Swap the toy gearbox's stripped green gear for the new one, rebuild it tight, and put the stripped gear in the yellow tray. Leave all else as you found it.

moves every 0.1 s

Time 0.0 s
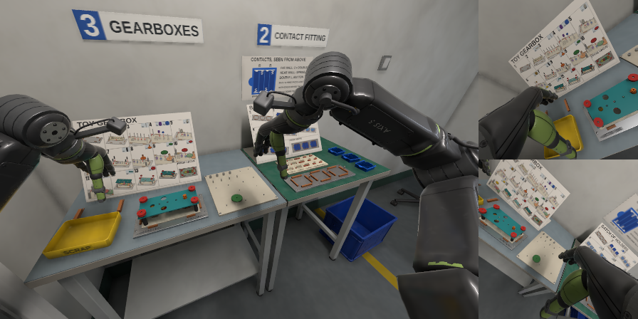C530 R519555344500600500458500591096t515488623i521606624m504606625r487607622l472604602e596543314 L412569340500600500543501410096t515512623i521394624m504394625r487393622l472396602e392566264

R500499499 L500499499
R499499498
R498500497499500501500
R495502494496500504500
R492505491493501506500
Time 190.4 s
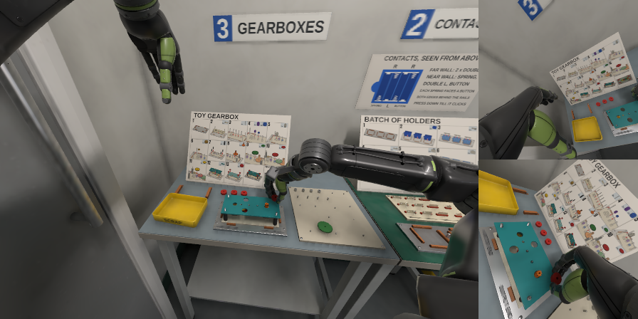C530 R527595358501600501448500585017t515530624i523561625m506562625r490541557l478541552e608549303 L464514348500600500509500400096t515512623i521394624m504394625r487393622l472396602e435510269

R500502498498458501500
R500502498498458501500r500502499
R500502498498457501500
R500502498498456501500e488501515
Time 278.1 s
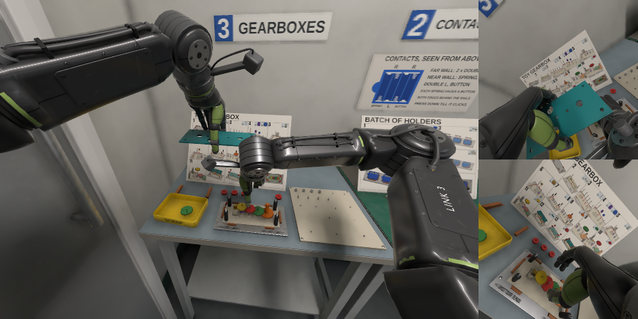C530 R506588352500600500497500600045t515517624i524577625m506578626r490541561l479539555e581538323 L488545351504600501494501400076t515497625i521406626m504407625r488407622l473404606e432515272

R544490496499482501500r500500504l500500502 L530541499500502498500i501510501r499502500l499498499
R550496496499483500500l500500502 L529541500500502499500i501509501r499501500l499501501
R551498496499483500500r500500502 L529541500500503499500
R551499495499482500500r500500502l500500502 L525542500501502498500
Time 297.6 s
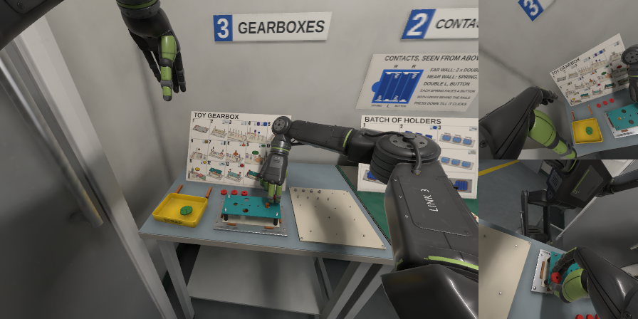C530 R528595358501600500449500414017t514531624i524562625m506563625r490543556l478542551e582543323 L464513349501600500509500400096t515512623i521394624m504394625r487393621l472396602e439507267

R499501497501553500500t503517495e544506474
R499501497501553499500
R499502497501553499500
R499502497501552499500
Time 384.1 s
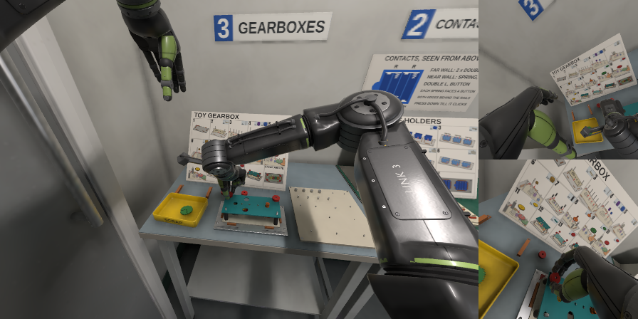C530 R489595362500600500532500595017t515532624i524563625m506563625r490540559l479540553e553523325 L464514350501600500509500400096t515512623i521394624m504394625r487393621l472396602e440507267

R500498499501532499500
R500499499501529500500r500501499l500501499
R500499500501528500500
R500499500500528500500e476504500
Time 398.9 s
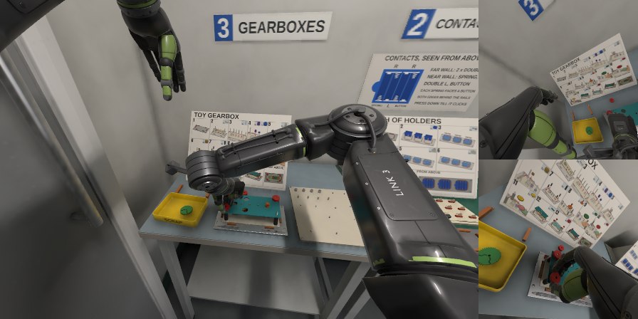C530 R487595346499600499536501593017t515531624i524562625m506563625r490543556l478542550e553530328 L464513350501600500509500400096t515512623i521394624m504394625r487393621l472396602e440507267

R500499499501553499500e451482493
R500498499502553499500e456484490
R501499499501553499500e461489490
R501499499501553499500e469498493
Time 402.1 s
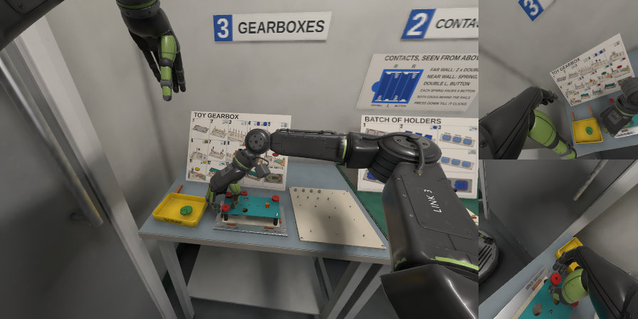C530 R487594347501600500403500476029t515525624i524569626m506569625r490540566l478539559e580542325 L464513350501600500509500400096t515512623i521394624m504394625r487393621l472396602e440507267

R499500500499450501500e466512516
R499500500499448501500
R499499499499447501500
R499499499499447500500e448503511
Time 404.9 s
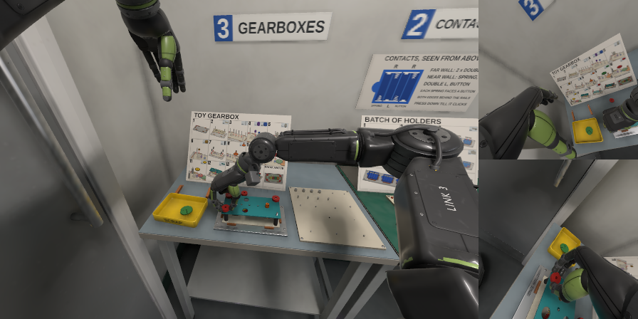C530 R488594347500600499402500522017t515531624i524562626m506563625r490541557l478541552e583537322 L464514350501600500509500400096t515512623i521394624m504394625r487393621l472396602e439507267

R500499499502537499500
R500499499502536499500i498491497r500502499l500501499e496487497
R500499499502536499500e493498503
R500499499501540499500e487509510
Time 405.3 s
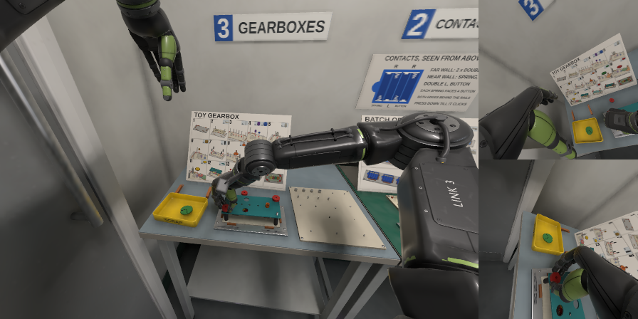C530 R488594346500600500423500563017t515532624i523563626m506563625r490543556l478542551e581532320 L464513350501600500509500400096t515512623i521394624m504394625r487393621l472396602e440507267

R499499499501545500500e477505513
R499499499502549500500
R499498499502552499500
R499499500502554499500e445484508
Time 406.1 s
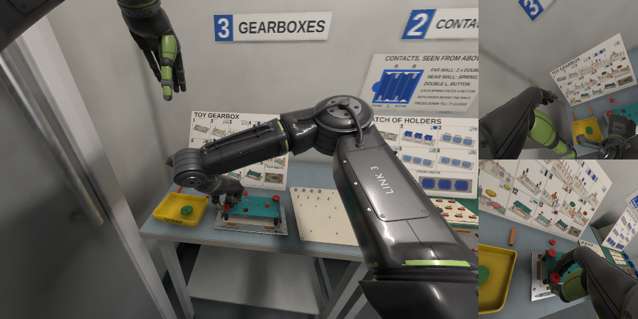C530 R487595346500600499569501572017t515531624i524562625m506563625r490543556l478542551e545526326 L464513349501600500509500400096t515512623i521394624m504394625r487393621l472396602e441507267

R501499499502554499500e459490491
R501499499502554499500e464495492
R501498500501554500500e473503496
R501499500501542500500
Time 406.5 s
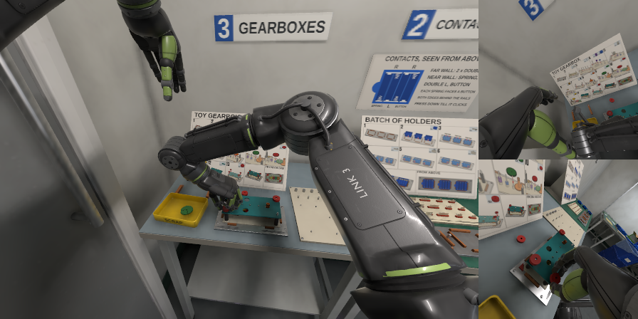C530 R487595346500600500600500500016t514531624i524562625m506563625r490543556l478542551e530524324 L464514349501600500509500400096t515512623i521394624m504394625r487393621l472396602e440507267

R501499499500520500500
Rt503516495i499493498m500493497
hold
R500499499m500494497
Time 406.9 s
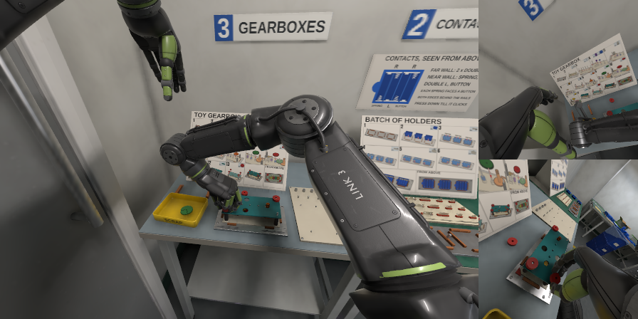C530 R487595346500600500600500490017t514530624i524561625m506563625r490543556l478542551e529526324 L464513349501600500509500400096t515512623i521394624m504394625r487393621l472396602e440507267

hold
R500499499500496500500t501508498i499496499m500497499
R500499499500490500500t500499500i500499500m500499500
R501498499500477500500t500498500i500502500m500502500
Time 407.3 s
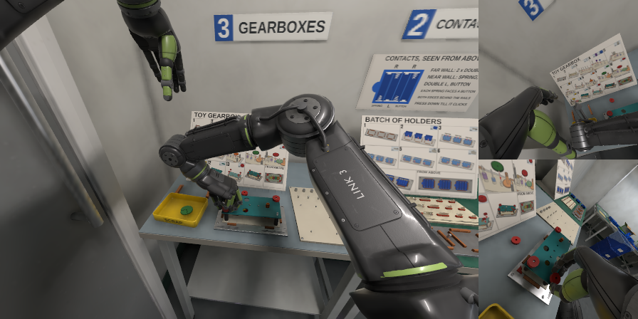C530 R487595346500600499600500497018t514530624i524562626m506563625r490543556l478542551e529525324 L464513349501600500509500400096t515512623i521394624m504394625r487393621l472396602e440507267

R500498499500461500500t500496500i500504500m500504500
R500498498499451500500t500495500i500508500m500507500r500499502l500499501e519485496
R500498498499448500500t500495500i500506500m500505500r500496503l501497503
R500498498499448501500t500498500r500498506l501498506
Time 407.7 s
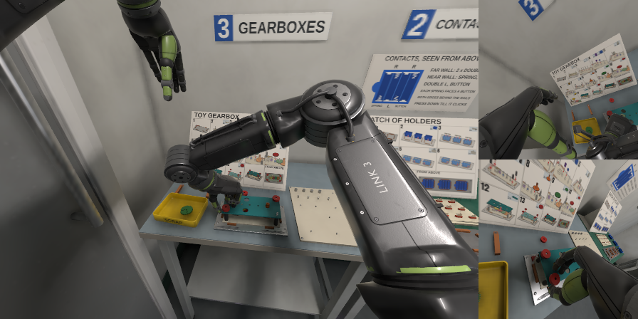C530 R487595346500600500579500561030t514524624i524569626m506569625r490541557l478541552e537520323 L464513349501600500509500400096t515512623i521394624m504394625r487393621l472396602e440507267

R500499498499448501500r500499504l501498505e540494499
R500498499499448500500r500500503l500500502
R500498499499448500500r500500502l500500502
R500499498498448500500r500500502l500500502e553510498
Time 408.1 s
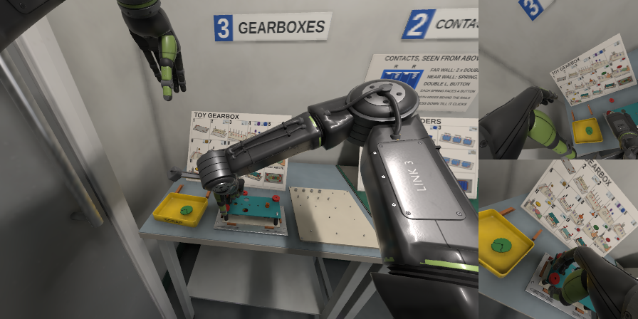C530 R487594346500600500502500600031t515524624i524570626m506570625r490540563l478539557e556519323 L464513350501600500509500400096t515512623i521394624m504394625r487393621l472396602e440507267

R501499498498447500500m501500500r500500502
R500499499499449501500r500500502l500500502e549519495
R500499499499454501500r500500502
R500499499498458501500
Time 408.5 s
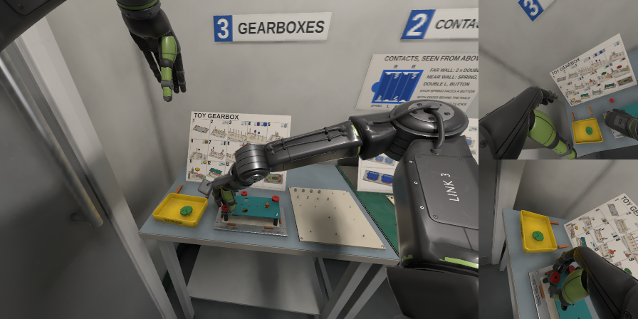C530 R487594346501600500434500576031t515524624i524570626m507570625r490540565l478539559e576527321 L464514350501600500509500400096t515512623i521394624m504394625r487393621l472396602e439507267

R500499500498461501500
R500499500498462501500
R500499500499463500500
R499499500499462501500
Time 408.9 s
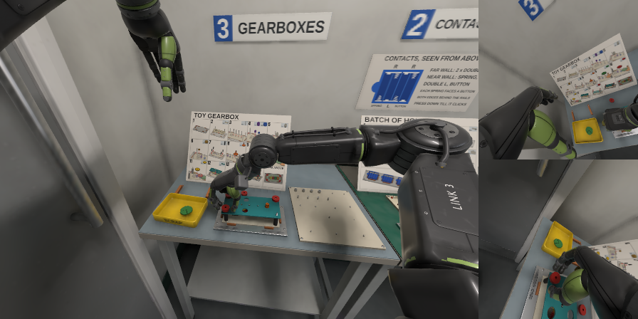C530 R488594346500600500406500535031t515524624i524570626m507570625r490540565l478539559e583535321 L464514350501600500509500400096t515512623i521394624m504394625r487393621l472396602e439507267

R499500499499462501500
R500500499499460500500
R500499499499456500500
R500499499499452501500
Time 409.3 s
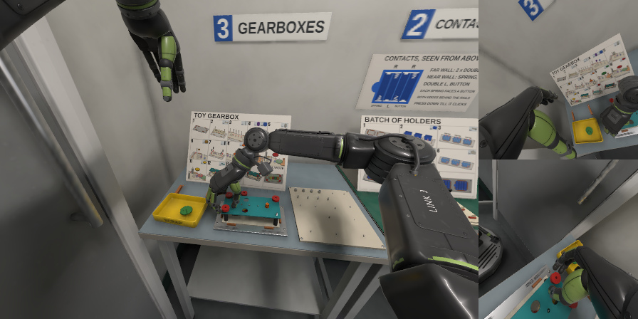C530 R488594347501600500405500468031t515524624i524570626m507570625r490540565l478539559e578543325 L464514350501600500509500400096t515512623i521394624m504394625r487393621l472396602e439507267

R499499499499449501500e462510516
R499499500499447501500
R499499500499447500500e449505513
R499500499499447500500
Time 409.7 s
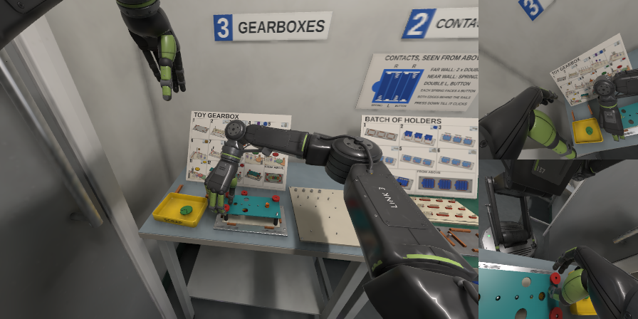C530 R488594347499600499447499415031t515524624i524570626m507570625r490540565l478539559e561547331 L464513349501600500509500400096t515512623i521394624m504394625r487393621l472396602e440507267

R499500499500447500500e450502505
R500500500500452499500
R500499500500471499500
R500499499
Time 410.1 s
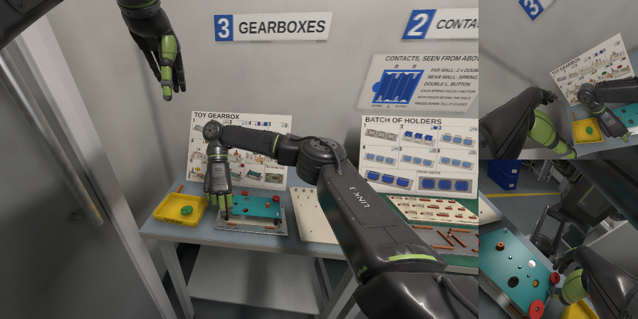C530 R488595347499600499510499401031t515524624i524570626m507570625r490540565l478539559e544548333 L464513349501600500509500400096t515512623i521394624m504394625r487393621l472396602e440507267

hold
hold
hold
Rt500502500i499498500m500499500
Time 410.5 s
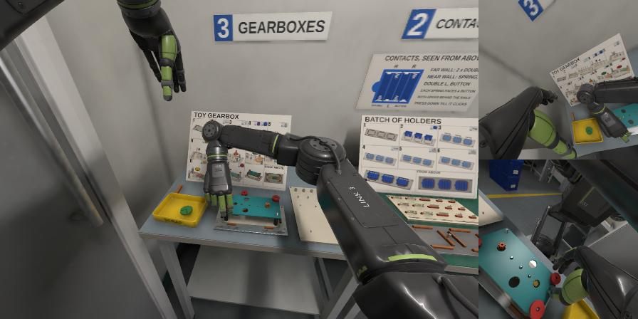C530 R488595347500600499510499401031t515524624i524570626m507570625r490540565l478539559e544548333 L464513349501600500509500400096t515512623i521394624m504394625r487393621l472396602e440507267

Rt500506500i499494500m500495500
R500499499501501499500
Rt500505500i500494500m500495500
R500499499501503500500t500502500i500499500m500498500
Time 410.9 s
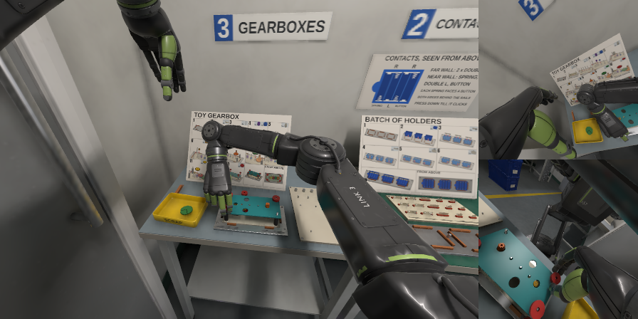C530 R488595347500600500509500400021t515529625i523564626m507565625r490540565l478539559e544548333 L464513349501600500509500400096t515512623i521394624m504394625r487393621l472396602e440507267

R500499499500506500500t501506498i500496499m499497499l501500499
R500499499500510500500t502513496i499494498m499495498r500500497l501500497e507499500
R499499499501521500500t502518494i499491497m499492496
R500499498501532500500t502516495r500500497l501500497e528498499
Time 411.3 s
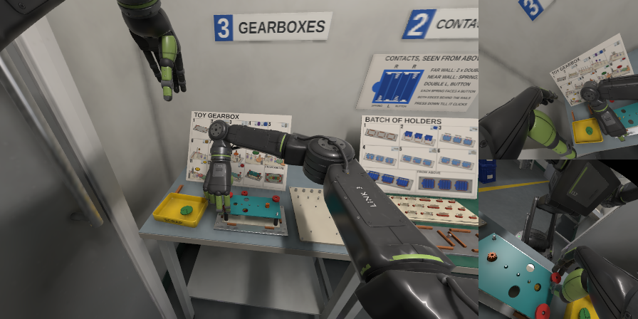C530 R488595347501600500484500401017t514531624i524562625m506564624r491540563l479539557e548548333 L464514349501600500509500400096t515512623i521394624m504394625r487393621l472396602e440507267

R500499498501543500500t502517495i499490497m500492497r500500497l500500498
R500498498502551500500t503517495l500500498e548497493
R500498498502554500500r500500497l500500498
R500499498501555500500i498492497r499500497l500501498e548492485
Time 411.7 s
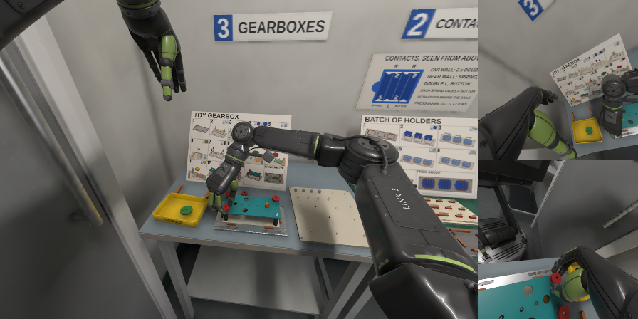C530 R488594347501600500421501439016t514531624i525562625m506564625r491540560l479539554e567546330 L464513349501600500509500400096t515512623i521394624m504394625r487393621l472396602e440507267

R500499498501554500500
R500498498502552500500r500501498l500501498e534482482
R499498498502547500500e522477484
R499499498502541500500
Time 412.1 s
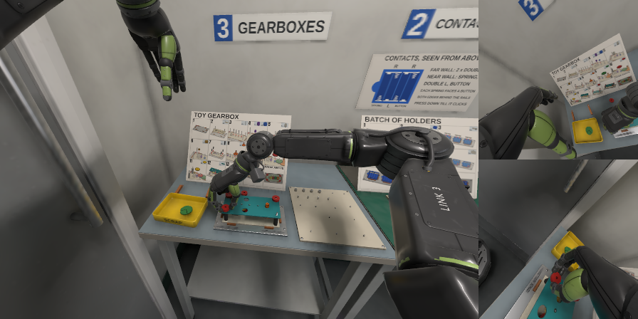C530 R488594347501600500400501508017t514531624i524562625m506564625r490541557l478541552e581539323 L464513349501600500509500400096t515512623i521394624m504394625r487393621l472396602e440507267

R500498499502538500500r499501499l500501499e506477489
R500498499502536500500
R500499499501536500500e495486497
R500499499501536500500t504516495i498490497r500502499e493499503
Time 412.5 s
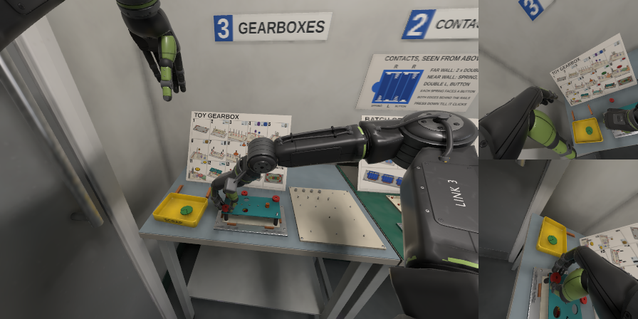C530 R488594346500600500418500558017t514532624i524562625m506564625r490542556l478542551e582531320 L464514350501600500509500400096t515512623i521394624m504394625r487393621l472396602e440507267

R500498499502530500500e492505506
R499498500501521500500e492506506
R499498500501517500500e492505506
R500499499501516499500
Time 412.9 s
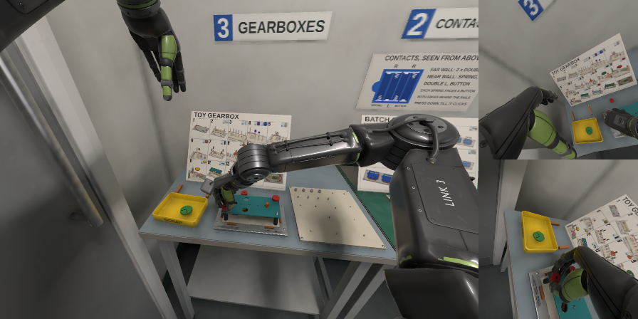C530 R487594346500600501441499581017t516532624i524563625m506564625r490543556l478542551e579533322 L464513350501600500509500400096t515512623i521394624m504394625r487393621l472396602e440507267

R500499499501516499500
R499499499500516500500
R500498498500517500500
R500499499501530499500t501517494
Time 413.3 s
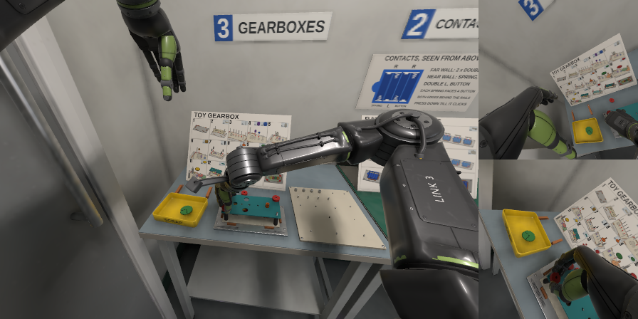C530 R487594346500600500465500594017t516531624i524563625m506563625r490543556l478542551e573531324 L464513350501600500509500400096t515512623i521394624m504394625r487393621l472396602e440507267

R499499499501545499500
R499499499502553499500e447488507
R500499499502555499500e445486502
R500498499502555500500
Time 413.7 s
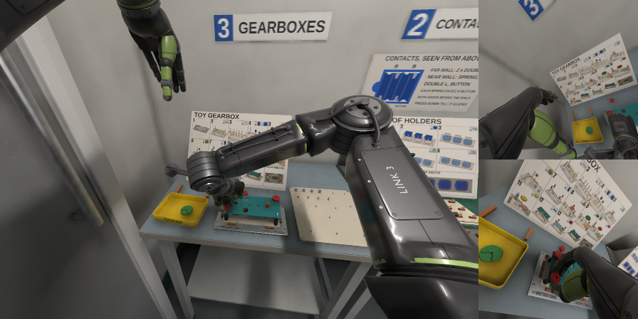C530 R487595346500600500542500591017t515531624i524562625m506563625r490543556l478542551e553526326 L464513350501600500509500400096t515512623i521394624m504394625r487393621l472396602e440507267

R500498500502554500500e454498499
R501499500501554499500e457495495
R501499499501554499500e460492491
R500498499502554499500e468499494
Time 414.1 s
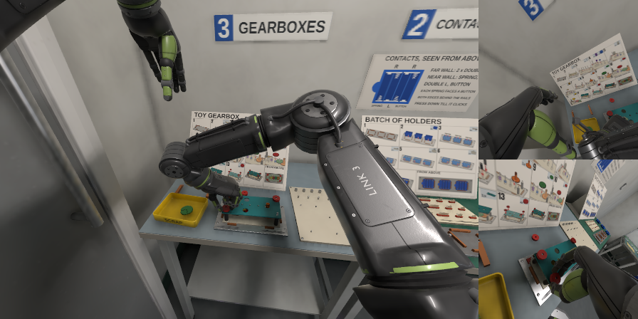C530 R487595346500600500595500531017t514531624i524562625m506563625r490543556l478542551e535524324 L464513349501600500509500400096t515512623i521394624m504394625r487393621l472396602e440507267

R500498500502552500500
R500499500501533500500
R501499499500512500500
hold
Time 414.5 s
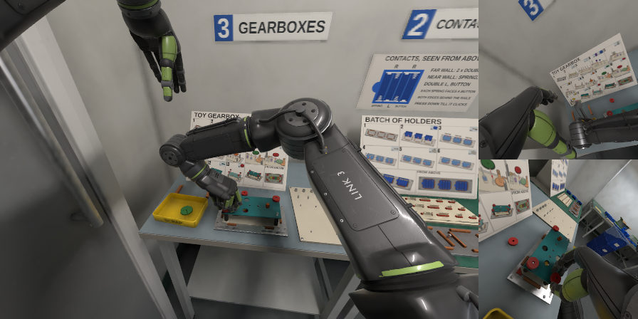C530 R487596346500600500600500490017t514531624i524562625m506563625r490543556l478542551e529527324 L464514349501600500509500400096t515512623i521394624m504394625r487393621l472396602e440507267

hold
R500498499500493500500t503514496i498493498m500494498
R500499499500484500500t501505499i499497499m500498499
R500498499500469500500t500499500i500501500m500501500e508489496
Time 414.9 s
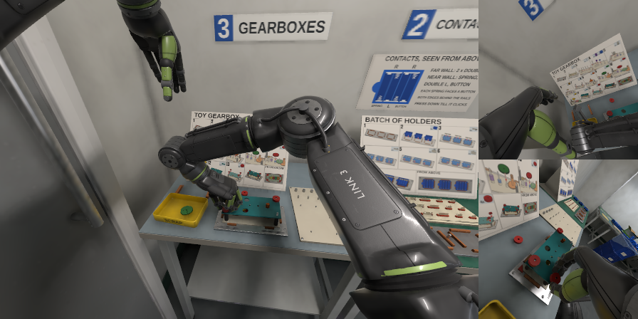C530 R487596346500600500600500508018t515530624i523562625m506564625r490543556l478542551e530526324 L464514349501600500509500400096t515512623i521394624m504394625r487393621l472396602e440507267

R500498499499455500500t499497500i501503500m500503500
R501498498499449500500t499496500i500504500m500505500
R500498498499448500500e530488498
R500498499499447500500i500502500m500502500
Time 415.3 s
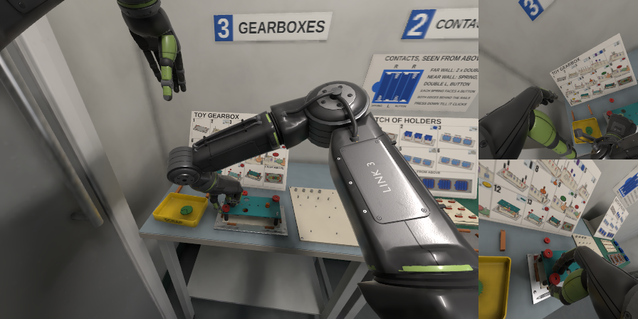C530 R487595346500600500566500575027t514526624i524567625m506569625r490543556l478542551e539520323 L464513349501600500509500400096t515512623i521394624m504394625r487393621l472396602e440507267

R500498499498447500500t500499500i500502500r500498504l501498502e542495499
R500499498498448500500t500499500i500502500r500499504l501498503
R500499498499448500500r500499503l500498505
R500499498499448501500t501499500i500501500m500501500r500499505l500499504e554513496
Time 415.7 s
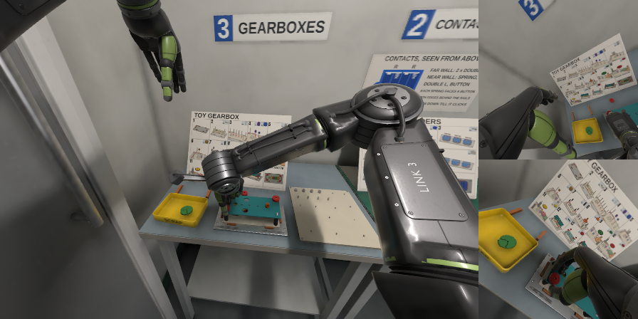C530 R487594346501600500492500600028t514525624i524569625m506569625r490542560l478539555e559521323 L464514350501600500509500400096t515512623i521394624m504394625r487393621l472396602e440507267

R501499498498448501500
R501499499498452500500r500499505l501500502
R500498500498456501500r500500502l501500502e535517494
R499499500498459501500r500500502
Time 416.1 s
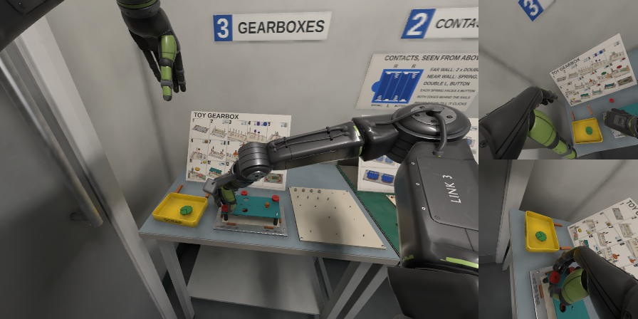C530 R487594346501600500435501576030t515525624i524569625m506570625r490540565l479539558e578528320 L464513350500600500509500400096t515512623i521394624m504394625r487393621l472396602e440507267

R499499499499461501500l500500502
R500499499499463501500
R500499500498463501500
R500499500498462500500
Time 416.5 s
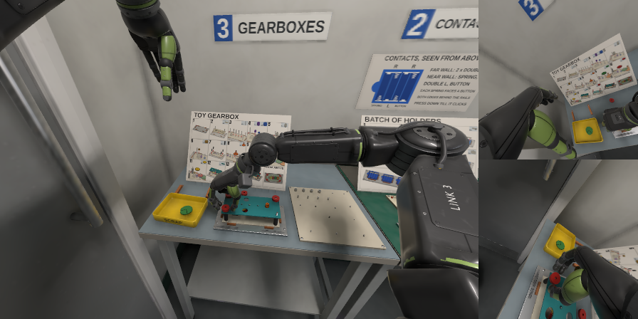C530 R488594347500600500402500522030t515525624i524569625m506570625r490540566l479539560e583536321 L464513350501600500509500400096t515512623i521394624m504394625r487393621l472396602e439507267

R500499499499461500500
R499499499499458501500
R500500499499454501500
R500500500499450501500e467513516
